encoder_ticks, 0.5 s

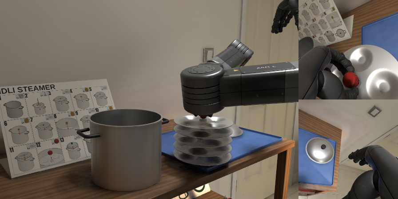R joints 116 4 -61 81 72 -115 70, 436 41 459, 0 0 -100, 100 0 0, 96, tips 15 -12 123, 21 106 124, 4 106 125, -13 107 122, -28 104 102. L joints 74 65 -63 120 51 -106 90, 445 355 181, 1 0 -100, -69 -72 0, 30, tips 14 -23 124, 24 -67 126, 6 -68 125, -9 -40 66, -21 -39 59. Torso joints 316. Base. Camera -410 842 403, 93 -32 -18, -33 -95 0
3366,2095,1353,2972,2864,741,2843,96,15,-12,123,21,106,124,4,106,125,-13,107,122,-28,104,102,2886,2791,1334,3417,2626,844,3068,30,14,-23,124,24,-67,126,6,-68,125,-9,-40,66,-21,-39,59,316,0,0,2048

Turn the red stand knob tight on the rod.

3365,2097,1353,2974,2865,741,2843,96,15,-12,123,21,106,124,4,106,125,-13,107,122,-28,104,102,2833,2948,1378,3399,2826,1246,2485,12,16,-30,123,23,-59,124,6,-61,124,-9,-41,65,-21,-39,59,316,0,0,2048
